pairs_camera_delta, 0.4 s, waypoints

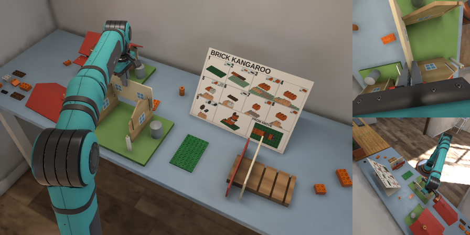R -202 -141 1206, 0 68 74, -47 65 -59, 5. Base. Camera 977, 0 -68 -74

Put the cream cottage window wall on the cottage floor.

position x=+0 y=+8 z=+8 grip=-5 | base forward=+0 left=+0 turn_left=+0.0
